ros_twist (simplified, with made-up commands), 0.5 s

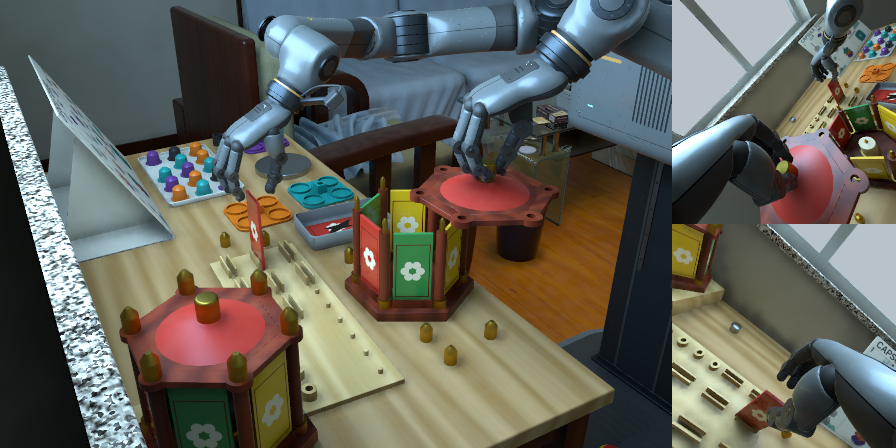R 749 -183 153, 7 0 -100, 100 -5 7, 36, tips 17 20 123, 26 73 125, 6 73 125, -15 73 121. L 577 159 277, 7 -2 -100, -89 45 -7, 13, tips 17 -32 123, 25 -62 124, 6 -62 124, -13 -56 121. Base. Camera 1120 754 627, -42 -77 -48, -87 50 -3

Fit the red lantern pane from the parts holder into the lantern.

right_twist: {linear: {x: 0.006, y: -0.002, z: -0.058}, angular: {x: 0.00, y: 0.00, z: 0.00}}
right_gripper: {position: 0.021}
right_thumb: {thumb_x: -0.001, thumb_y: 0.008, thumb_z: 0.000}
right_index: {index_x: -0.001, index_y: -0.013, index_z: 0.000}
right_middle: {middle_x: 0.000, middle_y: -0.013, middle_z: 0.000}
right_ring: {ring_x: 0.001, ring_y: -0.013, ring_z: 0.000}
left_twist: {linear: {x: 0.000, y: 0.000, z: 0.000}, angular: {x: 0.00, y: 0.00, z: 0.00}}
left_gripper: {position: 0.000}
left_thumb: {thumb_x: -0.001, thumb_y: 0.002, thumb_z: 0.000}
left_index: {index_x: 0.000, index_y: 0.002, index_z: -0.002}
left_middle: {middle_x: 0.000, middle_y: 0.000, middle_z: 0.000}
left_ring: {ring_x: 0.000, ring_y: 0.000, ring_z: 0.000}
cmd_vel: {linear: {x: 0.000, y: 0.000}, angular: {z: 0.000}}
